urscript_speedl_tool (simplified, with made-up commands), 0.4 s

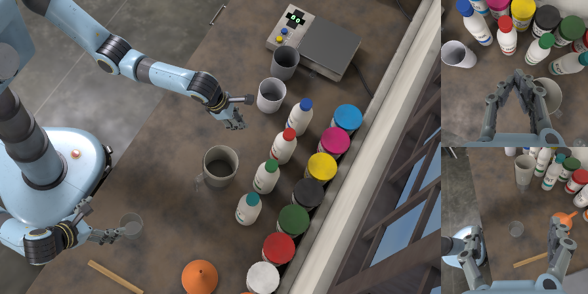R -211 1412 386, 54 67 52, 70 -1 -71, 104. L 163 1463 693, 54 84 -8, -15 1 -99, 0. Camera 1720, 6 92 39, 100 -7 0

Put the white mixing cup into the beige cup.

right: speedl(in_tool([0.000, 0.000, 0.000, 0.00, 0.00, 0.00]), a=5)
right: rq_move(0)
left: speedl(in_tool([0.096, -0.213, 0.006, 0.10, 0.09, -0.18]), a=5)
left: rq_move(255)
